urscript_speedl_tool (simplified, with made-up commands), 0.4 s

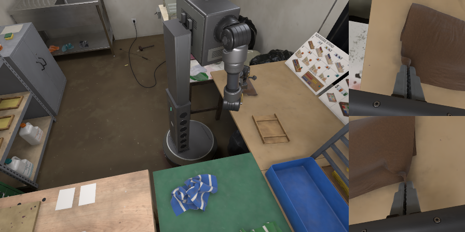R 466 1000 1041, 16 99 3, 13 0 -99, 2. L 449 999 1277, 30 95 4, 13 0 -99, 3. Base. Camera 1864, -3 77 63, 100 4 0

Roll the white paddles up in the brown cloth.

right: speedl(in_tool([-0.003, 0.005, 0.000, -0.01, 0.00, 0.01]), a=5)
right: rq_move(198)
left: speedl(in_tool([-0.001, -0.002, 0.001, 0.01, -0.01, 0.02]), a=5)
left: rq_move(197)
set_base([0.000, 0.000, 0.000])
